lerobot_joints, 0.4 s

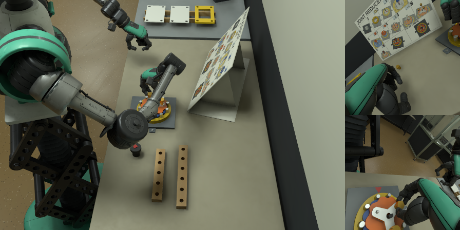R joints 50 28 -64 90 90 -79 -70, 375 -3 81, -2 2 -100, -50 86 3, 12, tips 15 33 124, 24 60 125, 5 60 124, -10 40 61, -21 40 55. L joints 86 83 -114 127 43 -37 45, 396 257 100, 1 0 -100, -94 34 -1, 11, tips 17 -28 106, 17 -66 108, 6 -44 74, -10 -40 66, -21 -39 59. Torso joints 362. Base. Camera 141 -1041 1051, 21 67 -72, 95 -30 0
{"right_j1.pos": 49.5, "right_j2.pos": 28.0, "right_j3.pos": -63.8, "right_j4.pos": 90.4, "right_j5.pos": 89.8, "right_j6.pos": -79.0, "right_j7.pos": -69.8, "right_grip.pos": 13, "right_thumb_x.pos": 14.6, "right_thumb_y.pos": 32.7, "right_thumb_z.pos": 123.7, "right_index_x.pos": 23.7, "right_index_y.pos": 60.1, "right_index_z.pos": 124.8, "right_middle_x.pos": 5.4, "right_middle_y.pos": 59.9, "right_middle_z.pos": 123.6, "right_ring_x.pos": -9.9, "right_ring_y.pos": 40.1, "right_ring_z.pos": 61.3, "right_little_x.pos": -21.0, "right_little_y.pos": 39.9, "right_little_z.pos": 55.1, "left_j1.pos": 86.2, "left_j2.pos": 83.4, "left_j3.pos": -113.7, "left_j4.pos": 126.5, "left_j5.pos": 43.4, "left_j6.pos": -36.5, "left_j7.pos": 45.3, "left_grip.pos": 12, "left_thumb_x.pos": 17.1, "left_thumb_y.pos": -28.4, "left_thumb_z.pos": 106.0, "left_index_x.pos": 17.5, "left_index_y.pos": -65.5, "left_index_z.pos": 107.7, "left_middle_x.pos": 6.1, "left_middle_y.pos": -43.5, "left_middle_z.pos": 74.1, "left_ring_x.pos": -9.9, "left_ring_y.pos": -40.3, "left_ring_z.pos": 65.8, "left_little_x.pos": -20.9, "left_little_y.pos": -39.5, "left_little_z.pos": 59.2, "t1.pos": 362.3, "forward.pos": 0.0, "left.pos": 0.0, "turn_left.pos": 0.0}

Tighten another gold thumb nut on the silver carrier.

{"right_j1.pos": 37.3, "right_j2.pos": 38.8, "right_j3.pos": -60.2, "right_j4.pos": 113.1, "right_j5.pos": 56.4, "right_j6.pos": -58.2, "right_j7.pos": -10.4, "right_grip.pos": 1, "right_thumb_x.pos": 16.5, "right_thumb_y.pos": 49.7, "right_thumb_z.pos": 117.7, "right_index_x.pos": 22.6, "right_index_y.pos": 52.0, "right_index_z.pos": 121.9, "right_middle_x.pos": 5.3, "right_middle_y.pos": 53.3, "right_middle_z.pos": 120.9, "right_ring_x.pos": -9.9, "right_ring_y.pos": 41.0, "right_ring_z.pos": 56.7, "right_little_x.pos": -21.2, "right_little_y.pos": 40.7, "right_little_z.pos": 52.4, "left_j1.pos": 86.2, "left_j2.pos": 83.4, "left_j3.pos": -113.7, "left_j4.pos": 126.4, "left_j5.pos": 43.5, "left_j6.pos": -36.4, "left_j7.pos": 45.2, "left_grip.pos": 12, "left_thumb_x.pos": 18.0, "left_thumb_y.pos": -28.3, "left_thumb_z.pos": 106.3, "left_index_x.pos": 17.5, "left_index_y.pos": -65.8, "left_index_z.pos": 107.5, "left_middle_x.pos": 6.1, "left_middle_y.pos": -43.7, "left_middle_z.pos": 73.6, "left_ring_x.pos": -9.9, "left_ring_y.pos": -40.3, "left_ring_z.pos": 65.6, "left_little_x.pos": -21.1, "left_little_y.pos": -39.1, "left_little_z.pos": 59.2, "t1.pos": 362.4, "forward.pos": 0.0, "left.pos": 0.1, "turn_left.pos": 0.0}
